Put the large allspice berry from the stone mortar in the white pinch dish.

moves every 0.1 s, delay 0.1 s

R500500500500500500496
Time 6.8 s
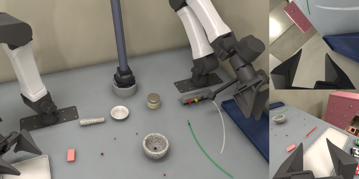C542 R432649342577542452451491413075 L592650384528530409576551540075

R504499502497499504500
R510498504492496509496
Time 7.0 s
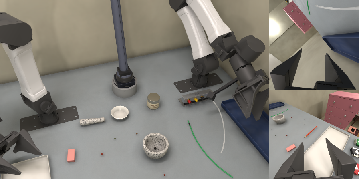C542 R432649342577542452452490413071 L592650384528530409576551540075

R515497506488494514500
R518497507487493515495
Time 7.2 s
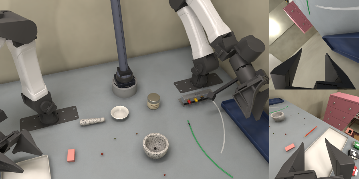C542 R434648343576544451455481413067 L592650384528530409576551540075

R519498508488493516500
R520499509489492516496
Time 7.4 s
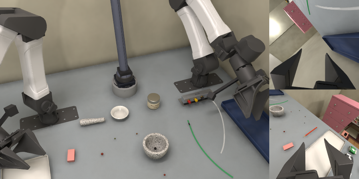C542 R437647344573547451462468413062 L592650384528530409576551540075

R521500509489492516500
R521500509489492516496
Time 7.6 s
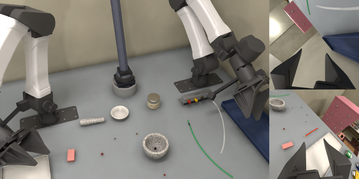C542 R441647345571551451471457414058 L592650384528530409576551540075

R521500509490491517500
R521499508490491517496
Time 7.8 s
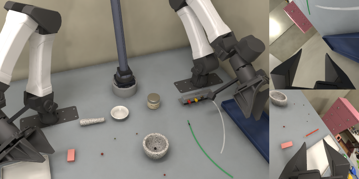C542 R445646347568554451481448417054 L592650384528530409576551540075

R521500508491491516500
R522500508490490517496
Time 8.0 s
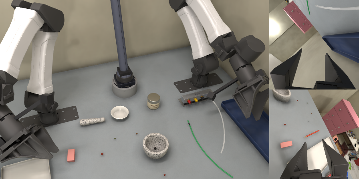C542 R449646348565558451492441420050 L592650384528530409576551540075

R523500509491490517500
R523499509491490516496
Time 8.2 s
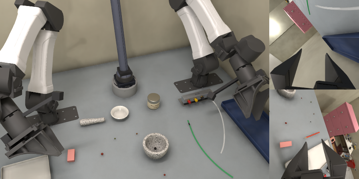C542 R454646350562562452505436424046 L592650384528530409576551540075

R523498508491489516500
R523496506490488517496
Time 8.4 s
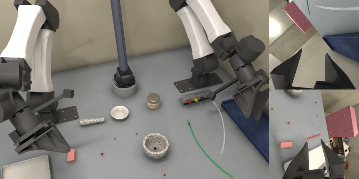C542 R459646352559566453517434427042 L592650384528530409576551540075

R524495505490488517500
R524495504491488516495
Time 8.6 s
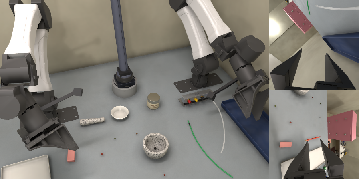C542 R463646354555570455531432433038 L592650384528530409576551540075

R525496505492487515500
R526497506492487515496
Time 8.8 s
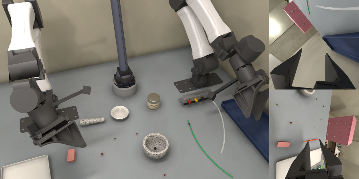C542 R468646355551573455543433440033 L592650384528530409576551540075

R527498508491486514500
R527498509490485513496
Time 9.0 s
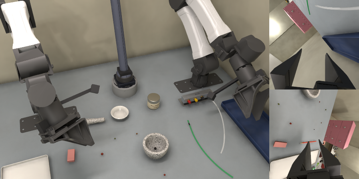C542 R473645356548575455555434448029 L592650384528530409576551540075

R528498510489485512500
R528498509488485511496
